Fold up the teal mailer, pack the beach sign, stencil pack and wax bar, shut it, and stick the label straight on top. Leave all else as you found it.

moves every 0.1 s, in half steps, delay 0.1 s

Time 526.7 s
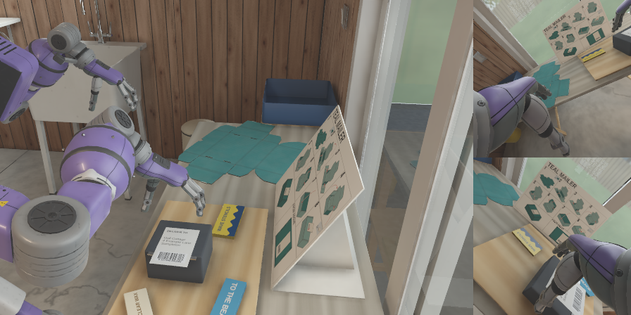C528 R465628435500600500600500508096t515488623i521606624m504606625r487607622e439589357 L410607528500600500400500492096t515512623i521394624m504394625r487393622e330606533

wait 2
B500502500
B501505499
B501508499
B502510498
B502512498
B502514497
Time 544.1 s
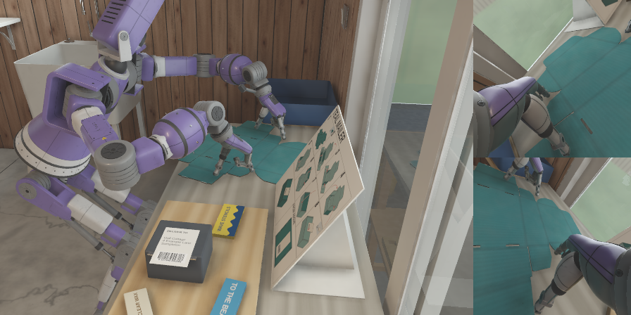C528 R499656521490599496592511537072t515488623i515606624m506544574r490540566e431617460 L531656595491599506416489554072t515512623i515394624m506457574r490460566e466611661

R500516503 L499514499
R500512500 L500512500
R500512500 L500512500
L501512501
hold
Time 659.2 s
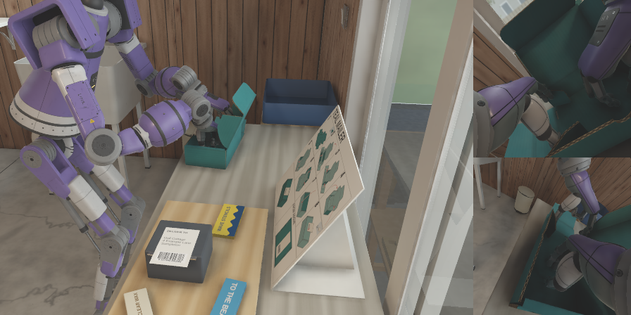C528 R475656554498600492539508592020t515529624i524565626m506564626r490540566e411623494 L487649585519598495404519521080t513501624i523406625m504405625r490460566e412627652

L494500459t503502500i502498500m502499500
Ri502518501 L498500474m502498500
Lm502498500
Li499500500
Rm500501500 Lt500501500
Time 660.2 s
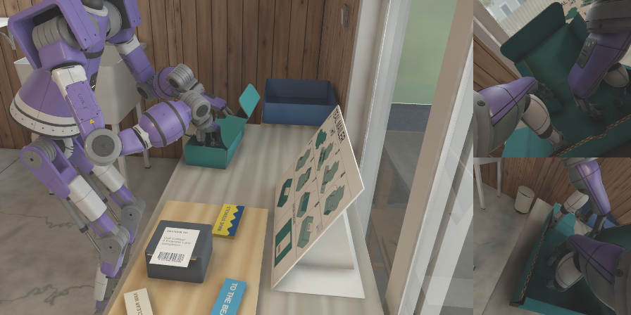C528 R475657554498600492539508592021t515529624i524566625m506564625r490540566e411623494 L485644578518598495404518521088t516505625i524402626m507402626r490460566e414629645

L487448501505504523500t499496501i500502501m499501500
Ri503515503 L476464507504504524500t500489502i500504501m499505500r500500498
L463482519500506520500t500481502i500508501m499509500r500500497
Ri502515503 L461492540495508515500t501477501i499511501m500511500r500500497
L477500575490508510500t500509498i500495499m500496500r500500502
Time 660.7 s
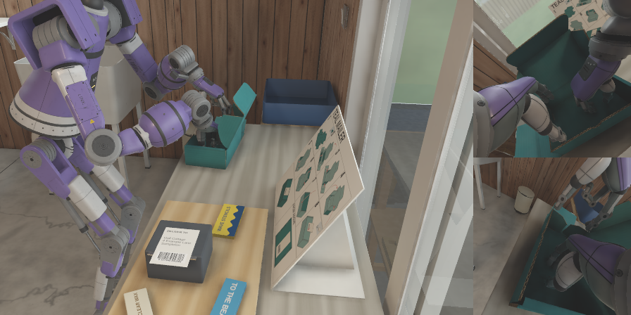C528 R475656554498600492539508592021t515529624i524565625m506565625r490540566e411623494 L478634581501600497403502525068t515491627i523409627m506408626r490460563e422627642

L504502602487506507500
L522508621484498504500
L533514624483492505500
L539522618481490507500
L538524594483492505500
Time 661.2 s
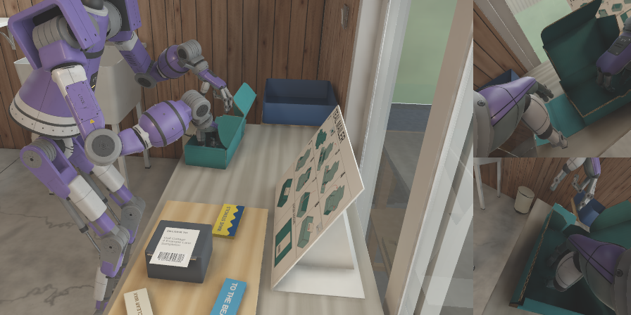C528 R475656554498600493539508592021t515529624i524565626m506565625r490540566e411623494 L480636607496599484403500525086t515504625i524402626m506403626r490460566e408622664

L524516554490494501500
hold
L503502500
Ri502515502
hold
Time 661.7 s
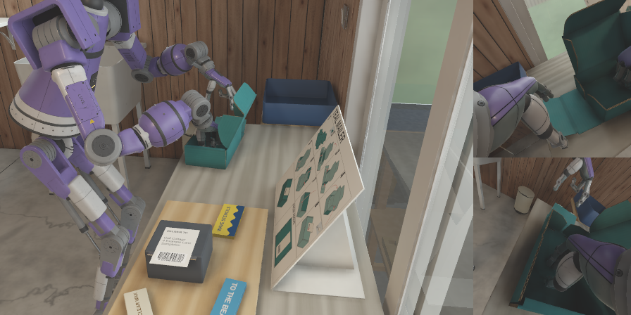C528 R475656554498600492539508592021t515529624i524565626m506565625r490540566e411623494 L484638617495597477402500522087t515504625i524402626m506402626r490460566e403618670

L503502500
L504512513496500501500t500494500i500506500m500506500
L506528533491500503500t500489500i500511500m500511500
L510546557487500504500t500490500i500510500m500510500
L513560574483500505500t500496500i500501500m500502499
L510568560487500504500t500501500i500499500m500501500
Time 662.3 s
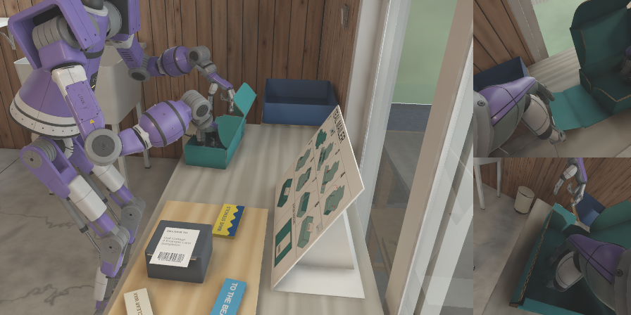C528 R475656554498600492539508592021t515529624i524565625m506565625r490540566e411623494 L485644624493595471402500522066t515494625i524413626m506413626r490460566e399617672

L507568527493500501500t499500500i500499500m500501500
L502552493493500501500t500488500i500507500m500507500r500500498
L496528476487500504500t501476498i499512500m500512498r500500497
L494508467476504504500t500502500i500499500m500499500r500501500
L494504462465508504500t500505500i500501500m500499501r500500502
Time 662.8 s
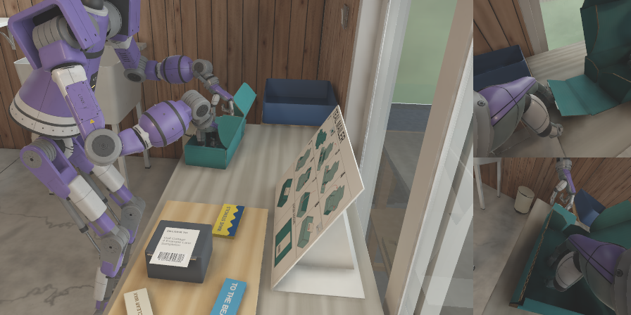C528 R475656554498600492539508592021t515529624i524565625m506565625r490540566e411623494 L485656627490591461403500523043t516478624i523419626m506421624r490460564e395618671

L495504460460514499500t499512500i501495499m500494501r500500502
L495504460461520494500
L495502460471526487500t500504500
L496498462482532478500i501498500
L499492462494540470500i501499500
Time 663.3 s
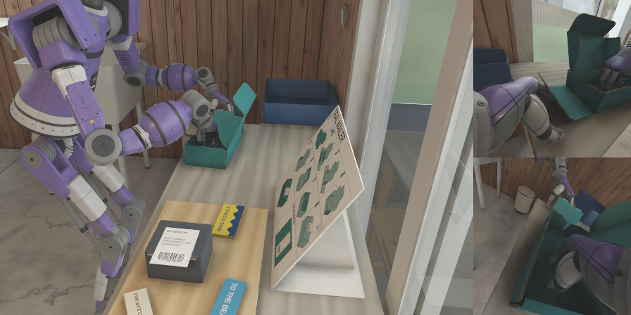C528 R475656554498600492539508592021t515529624i524565625m506565625r490540566e411623494 L483656616486577438408514537063t515492625i523414625m506415626r490460566e395622667

L499490462498548463500
L502488462499556456500
L505486465499562453500
L508484470501564452500
L509484475499564453500i501500501
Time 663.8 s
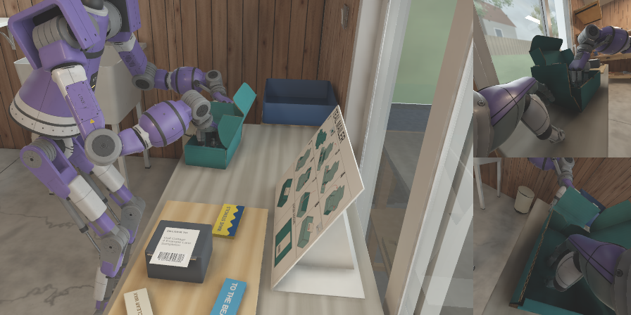C528 R475656554498600492539508592021t515529624i524565625m506565625r490540566e411623494 L483653607486580442445542572063t515492625i524414625m506415626r490460566e405623662

L512478483498562458500
L514468489494560459500
Ri501514502 L511464492491552464500
L506468486491546470500
L499476476492534480500
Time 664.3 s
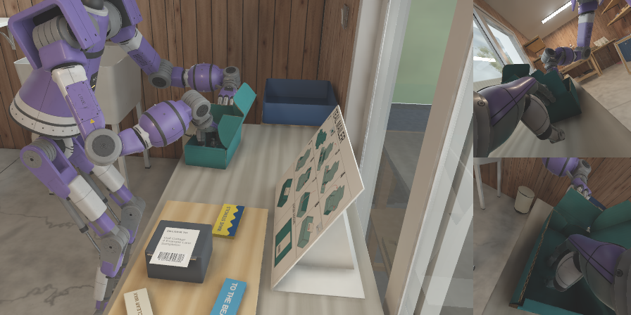C528 R475656554498600492539508592021t515529624i524565625m506565625r490540566e411623494 L485646604488582445503556583062t515492625i524416626m506415626r490460566e423620658

Ri502514503 L489488466493518490500i500497499
L489498472496508496500i500496499
L493502484
L497504491i501492500
Li501491500m501496500
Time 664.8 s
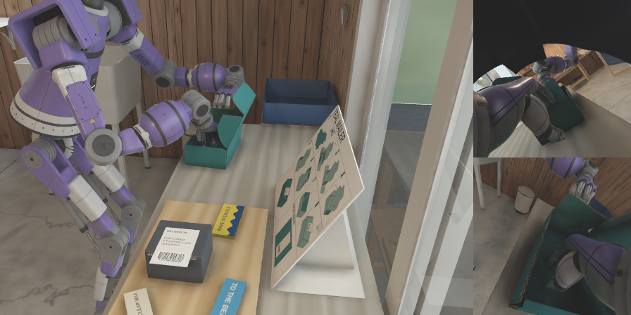C528 R475656554498600492539508592020t515529624i524564625m506565625r490540566e411623494 L484643599487581443519559579059t515492625i523419625m506417625r490460566e427619655

Li502490500m501495500
Ri502515503 Li502489500
Ri502516503 Li502489500m500495501
Li502488500
Ri502516502 Lm500496501
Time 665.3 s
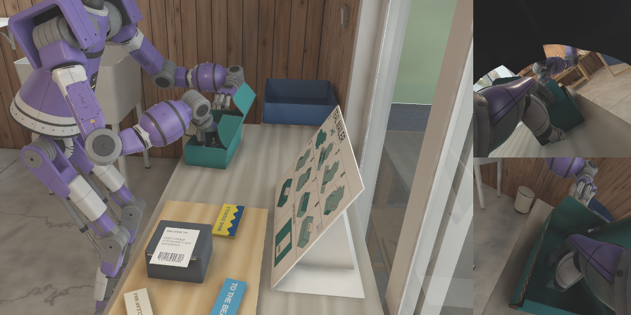C528 R475656554498600492539508592020t515529624i524564626m506565625r490540566e411623494 L484643599487581443519559579061t515492625i524417625m506415625r490460566e427619655

Li501493500m500497501
Ri502516502 L499508482504500501500t500495500i500506500m500506500
L498512466508498500500t500489500i499512500m500512500
L497512456516498499500t500489500i499512500m500512500
L495506460524498496500t500490500i500512500m500511501
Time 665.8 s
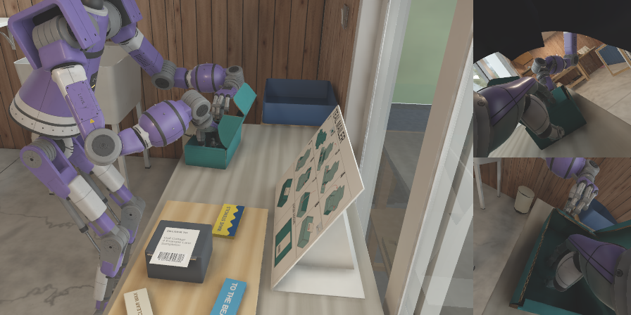C528 R475656554498600492539508592021t515529624i524565625m506565625r490540566e411623494 L483643595487582445519557580048t515485625i524423625m507423624r490460566e427620654

L495502466530498494500t500490500i500512500m500498501
L496504470534498492500t500490500i500499500
L496506473534498492500t500498500i500501500m500501500
L498508477533498494500t500499499i499502499m499507499r500500499
L499510484528500495500t500497498i499505499m499508499r500500498
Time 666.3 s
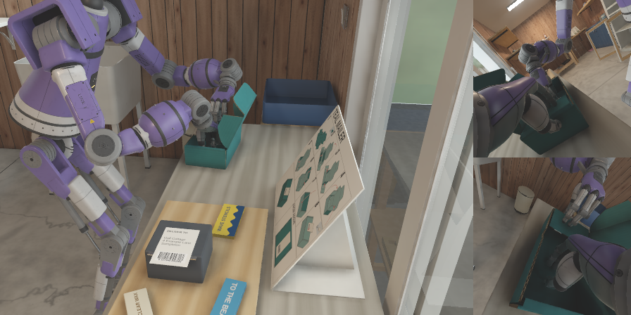C528 R475656554498600492539508592021t515529624i524565625m506565625r490540566e411623494 L482643588493594468521533592032t515475625i524430625m507426625r490460566e428619653

L500516492527500496500t501492498i500505500m500506499r500500497
L503518497521500496500i500503500
L503518500511498497500r500499498
L503516503
L503516506
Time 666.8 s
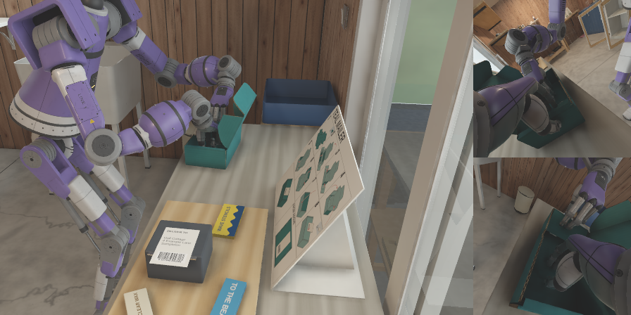C528 R475656554498600492539508592021t515529624i524565625m506565625r490540566e411623494 L482646588496599484522516596026t515474624i524434625m507433624r490459562e431618653

L504514507496500501500t500492499i500503500m500502500r500500498
L504512507491500503500t500492498i500504499m500503499
L504510507t500492498i499506499m499504499r500500498
L504508504496498501500t500492498i499507498m499505498r500499498
Lt501492498i499508498m500505498
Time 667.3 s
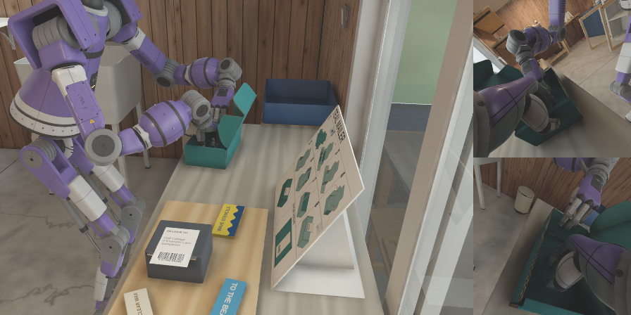C528 R475656554498600492539508592021t515529624i524565625m506565625r490540566e411623494 L482648589496598481522520595019t515469623i524435625m506435624r490459560e430618654

Ri502515502 Lt501491498m500505499r500499498
Lt501489497i499507498
Lt501488497i499507498m500504499r500499498
Li499508498m500505498
L501504499
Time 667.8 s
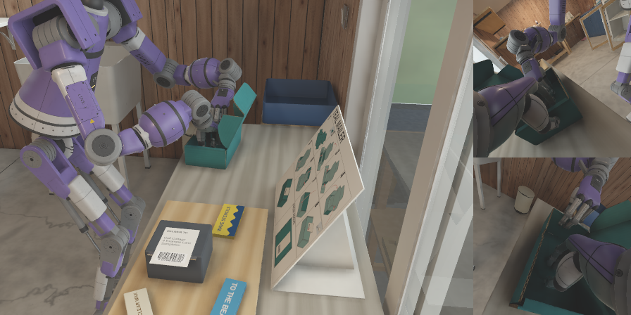C528 R475657554498600492539508592021t515529624i524565625m506565625r490540566e411623494 L482648589496598480522521595014t516467623i524438625m506438624r490457557e430618654

Lt500489497m500505498
Ri502514503
Lm500503499r500500499
hold
Lt500491497
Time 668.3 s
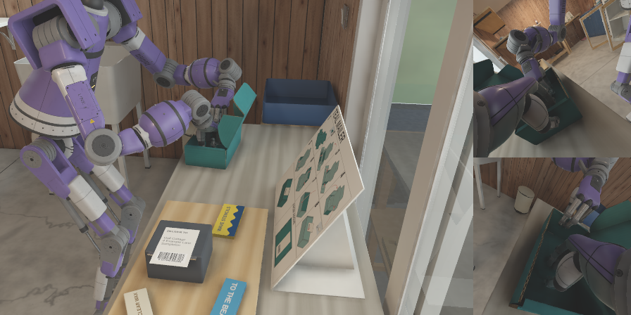C528 R475656554498600492539508592020t515529624i524565625m506565625r490540566e411623494 L482648590496598480522520595012t515466623i523440625m506439623r490457556e430618654

L501508499504498496500t500496499i500502499m500501499
L500512500509498486500t500501500i500499500m500499500r500500501
L499516501512498480500i500499500
L499518504513498479500t500502500i500498500m500498500
L500516506513498482500t500502500i500498500m500498500
L500514503513498479500t500503500i500498500m500497500
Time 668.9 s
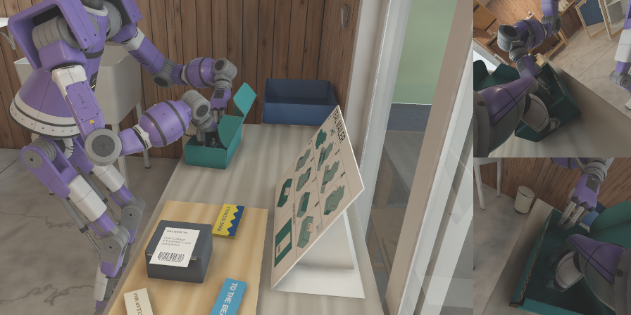C528 R475656554498600493539508592021t515529624i524565626m506565625r490540566e411623494 L482650590507599487523511597017t515468623i524437625m507437624r490457556e427619656

L499512501513498479500t500502500
L499512501513498479500
L501508501509498486500i499502499
L501508501506500494500
Li499503499
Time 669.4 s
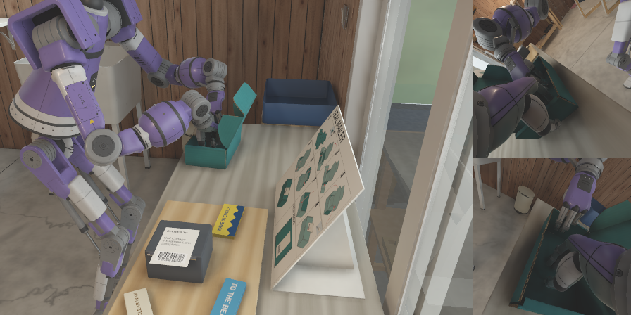C528 R475656554498600493539508592021t515529624i524565626m506565625r490540566e411623494 L482652590524597497522497597023t515471623i524432625m507433624r490457556e423619658

Ri502514502 L504504504i500504499m500501500
Lt500504502i500499501m500497502r500502505
L504504504501498496500t500500502i500498501r500503510
L503506503502498493500t500498501
L501506501502500493500t500495500
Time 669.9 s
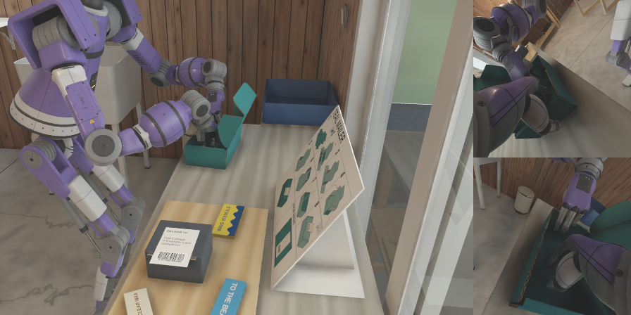C528 R475656554498600492539508592021t515529624i524565625m506565625r490540566e411623494 L482652590525597498522496597028t515473624i523430626m507431625r490459562e423619658

Lt500495500
Lt500495500i500501500
Lt500496500
L503502503491500503500t500496500
L503502506479500507500t500496500
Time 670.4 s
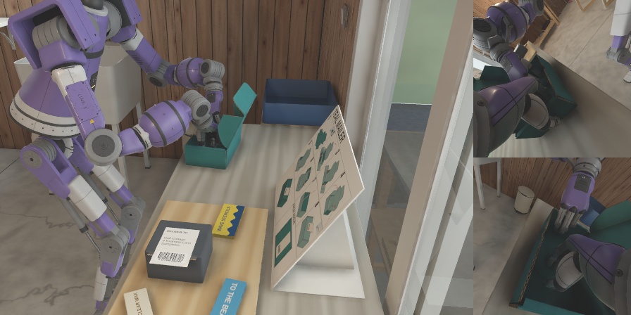C528 R475656554498600492539508592021t515529624i524565625m506565625r490540566e411623494 L482652590528596499522495597021t515466625i523429626m507430626r490460566e422620659

L504500507467500506500t501492497i500506498m500505498r500500499
L505500509463500505500t502480492i499513497m499512496r500500497
L504498507460498505500t504470485i498518495m499517493e466514499
L503496509459498503500t504470485i498518495m499517493r500500497
L503496506462498504500t504470485m499516493r500500497
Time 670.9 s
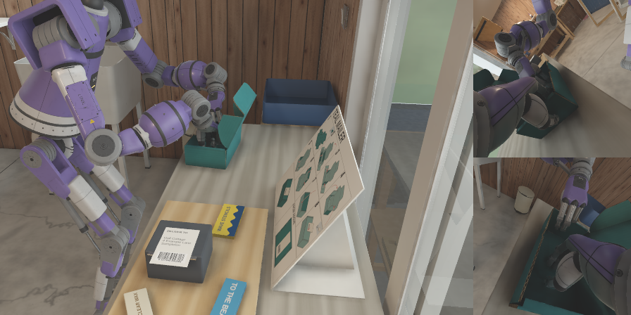C528 R475656554498600492539508592021t515529624i524565625m506565625r490540566e411623494 L482652591524594474522521595014t515461623i524433625m506433625r490460564e416621661

L503494503467500506500m499514494
L503494500477500505500t504472486r500500497
L501494499486500503500
Lm500513494r500499497
Lm500514493
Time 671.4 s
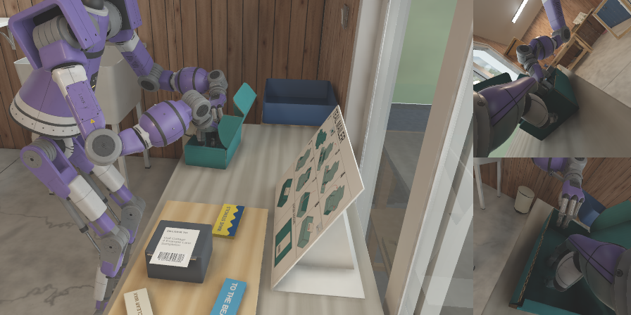C528 R475656554498600492539508592020t515529624i524565625m506565625r490540566e411623494 L482652592521586453520544588005t515458623i523439624m506437625r490460559e412624659

hold
Lr500499498
hold
L500492494506504506500
L503492492517508512500
L503492492522508515500
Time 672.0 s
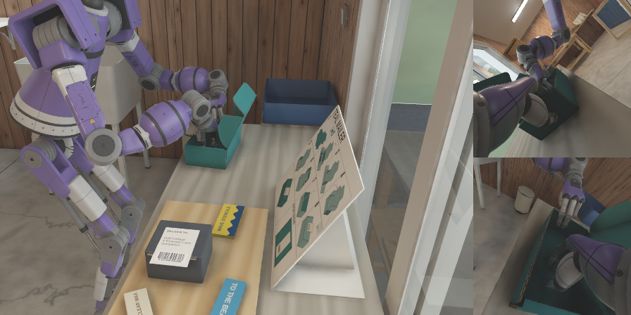C528 R475656554498600492539508592020t515529624i524564625m506565625r490540566e411623494 L482652592518587455520542589005t515458623i523439624m507437624r490458556e413623659

L503494492521506513500
L502494490520506512500
L502496490521506510500
L503498492521504510500
L502500490520504512500t505470485i498512496m498514494r500498501
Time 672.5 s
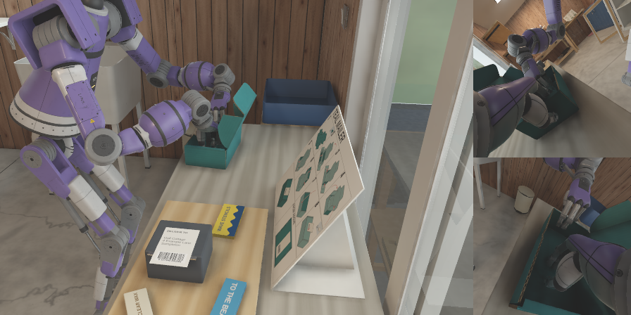C528 R475656554498600492539508592020t515529624i524564625m506565625r490540566e411623494 L482652591508595471521527594005t515458623i523439624m507438624r490458554e422620659

L502502490521504513500
L502504490522504515500
Ri502515503 L502506490518502513500t505470484i499514495m499515493
L503508492511502509500
hold
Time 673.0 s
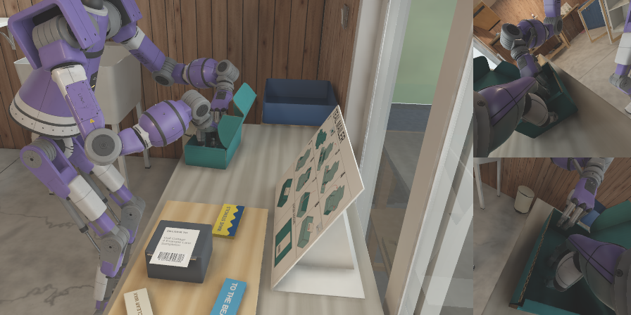C528 R475656554498600492539508592020t515529624i523564625m506565625r490540566e411623494 L482651591501599484521515597004t515458623i524439625m505439624r490457552e428617657

hold
R499510499497500500500e494506506 L502506493507502507500
R500492500499500499500e499504504 L502504490510502507500t504473487i497511496m501512494
R500456503 L502502490510502507500t503477489i498510496m501511495
R497422503 L500500494510502507500t503479491i498509497m500510496
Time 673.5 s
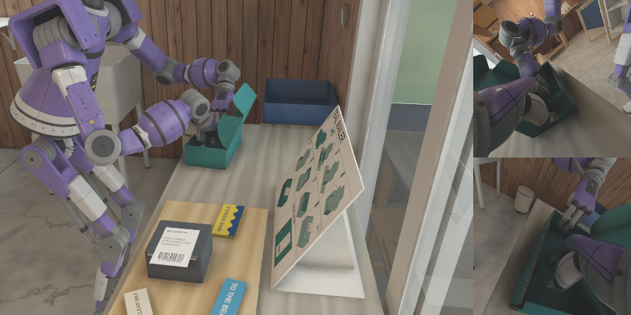C528 R475655554498600492539508592026t515529624i525575628m506565625r490540566e411624495 L483651590500599486522514597004t515457623i523439625m506438625r490457552e429617656

R493406501i499492498 L499502499508502506500t503482492i499509497
R483414494i498487498 L497504497t502484493m499510496
R464430454i499489498 L495506480506500503500t502485494i499509497
R447444410i499494499 L492506457506498503500m500509496
R451460377503504500500e431476414 L487506432504496504500t502486494i499508497
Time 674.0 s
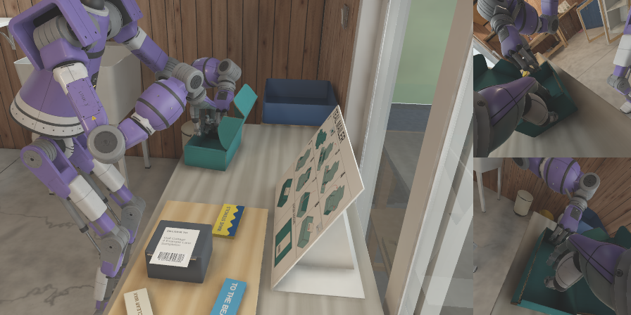C528 R470634549499600492539508592021t515529624i524566626m506565625r490540566e415619491 L483650588499599488522512597005t515458624i524438625m506438625r490457553e431617655

R467468362503510500500e422468414 L483506413503494503500t502485494r500500502
R484478357504514501500e422464422 L485504406501494501500m499507497
R494482356503516500500e426460432 L485502406501494501500
R500486353504518499500e429460443 L486502405501494501500
R501486352504518499500e439460454 L485502406501494501500
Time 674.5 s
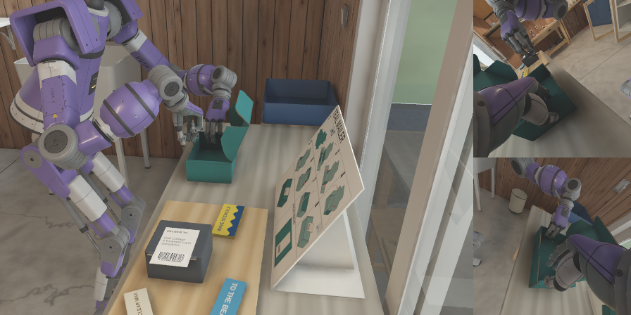C528 R464627514500600495549505587021t515529624i523565626m506565625r490540566e397611470 L479651566498599490517510598005t516458624i524438625m506439624r490457555e434620643

R500486350504518499500e448464464 L483502405500492500500
R500486359504516499500e462470472 L485500409500492500500t500486494m500506498e511502445
R499488381503514500500e476476481 L487500423500494500500e518494461
R500492411501510499500 L493500443e515492472
R501496452500506500500 L496502470e506498483
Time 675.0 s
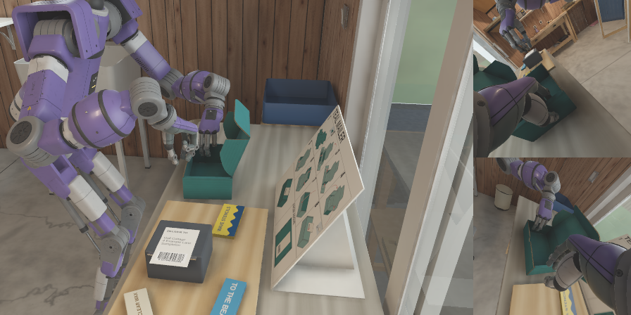C528 R464623480501600500560500580021t515529624i523565626m506565625r490540566e385603462 L476651544499600491511509599005t516458624i524438625m506439625r490457556e437621629

R500498483 L497502489e500500494
L499500499
hold
hold
hold
L499500501
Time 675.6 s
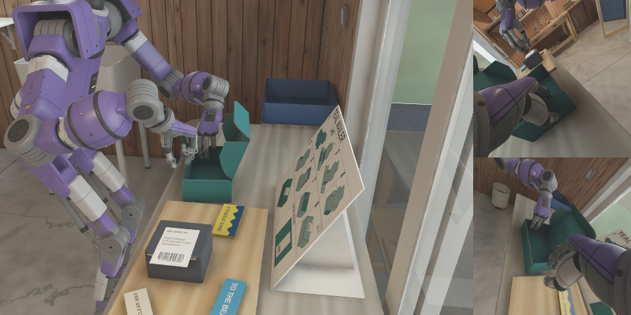C528 R464623476501600500562500579021t515529624i523565626m506565625r490540566e384601461 L475651541499600490511510599005t516458624i524438625m506439625r490457556e438621626

L497500503
hold
Lt499486494m500505498
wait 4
L500502503 B500499500
L500502506 B500497500
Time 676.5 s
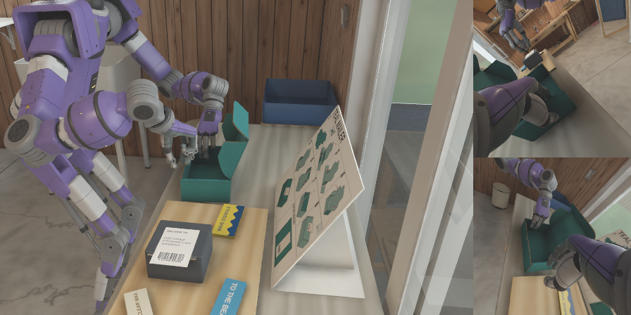C528 R464623476501600500562500579021t515529624i523565626m506565625r490540566e384601461 L475651542499600490511510599005t516458624i524438625m506439625r490457556e438621627

L501500507500498500500 B499496500
R499502499 L501500507 B499496500
L503500509 B499496500
L503500511 B500495500
L504502513 B500494500
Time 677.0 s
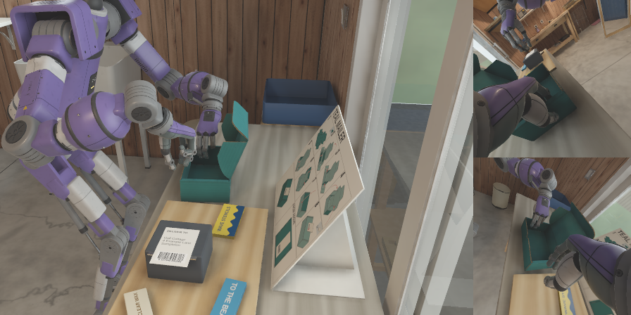C528 R464623474501600500562500579021t515529624i523565626m506565625r490540566e384602459 L475651542499600490510510599005t516458624i524438625m506439625r490457556e437621627

L504502513 B499493500
L504500513 B499493500
L503500514 B499493500
L504502518 B499492500
L505502520t498486495 B499491500
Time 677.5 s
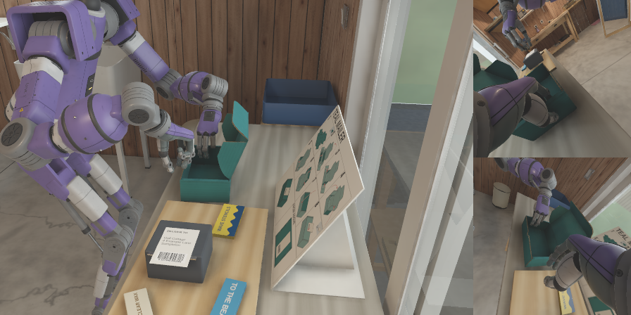C528 R463623471501600500562500579021t515529624i523565626m506565625r490540566e383602456 L475651542499600490510510599005t516458624i524438625m506439625r490457556e436621626

L504500518 B498490500
L505500520 B498489500
L505500523 B498488500
L505500523 B499488500
L507500524 B499488500
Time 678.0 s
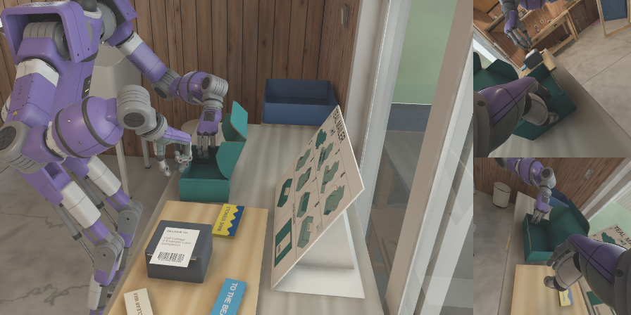C528 R462623466501600500562500579021t515529624i523565626m506565625r490540566e381602451 L475651542499600490510510599005t515458624i524438625m506439625r490457556e434620624

L508502526 B498487500
L507502527 B498486500
L505500528 B498486500
L505500528 B498485500
L508502528 B498485500
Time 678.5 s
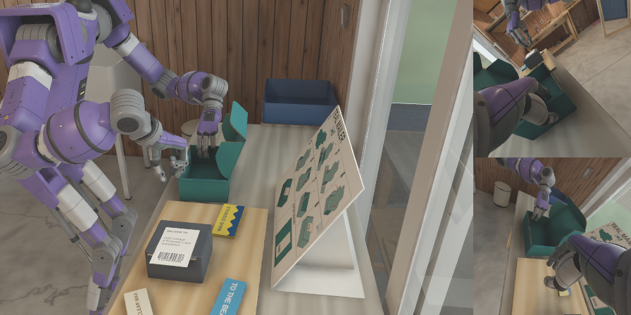C528 R460623459501600500562500579021t515529624i523565626m506565625r490540566e380602444 L475651542499600490510510599005t515458624i524438625m506439625r490457556e432620623

L508502531 B498485500
L508502531 B498484500
L509500533 B498484500
L508500531 B498484500
L509500533t499485494 B498483500
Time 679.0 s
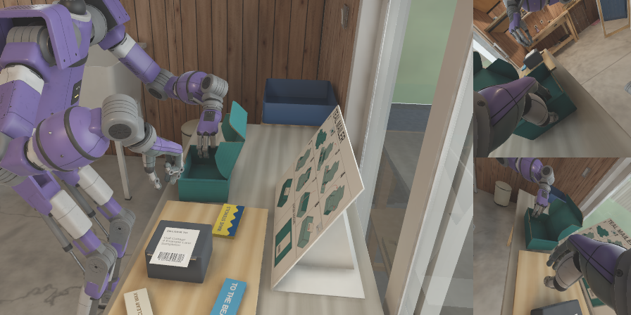C528 R458623452501600500562500579021t515529624i523565626m506565625r490540566e378602436 L475651542499600490510510599005t515458624i524438625m506439625r490457556e429619620

L508502534 B498482500
L508502534 B498482500
L509502536 B497482500
L509500536 B497483500
L508500534 B497483500
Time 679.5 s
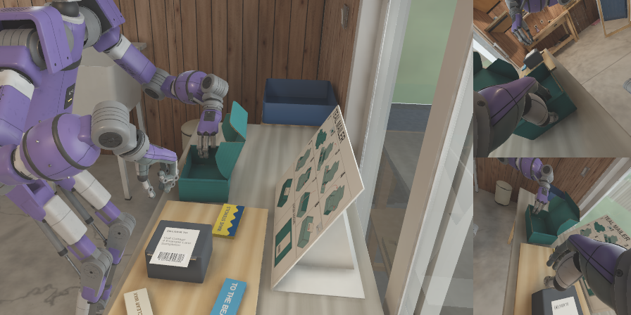C528 R456623443501600500562500579021t515529624i523565626m506565625r490540566e376602428 L475651542499600490510510599005t515458624i524438625m506439625r490457556e426617617

L508500537 B498482500
L509502536 B498481500
L509502536 B498481500
L508500537 B497481500
L508500537 B497482500
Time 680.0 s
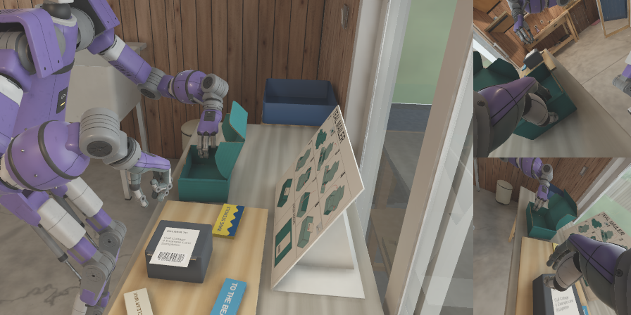C528 R454623434501600500562500579021t515529624i523565626m506565625r490540566e374602418 L475651542499600490510510599005t515458624i524438625m506439625r490457556e423616612

L508500537 B498482500
L509502536 B498482500
L511502537 B498481500
L509500536 B497481500
L508500534 B497482500
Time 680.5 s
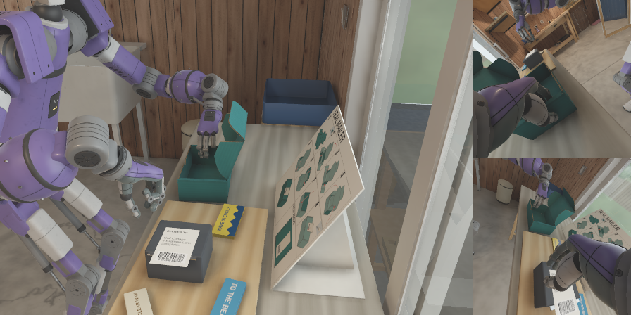C528 R452623424501600500562500579021t515529624i523565626m506565625r490540566e372602409 L475651542499600490510510599005t515458624i524438625m506439625r490457556e419613608

L508500534 B497483500
L509502538 B498482500
L509502536 B498482500
L509502536 B498482500
L508500534 B498483500
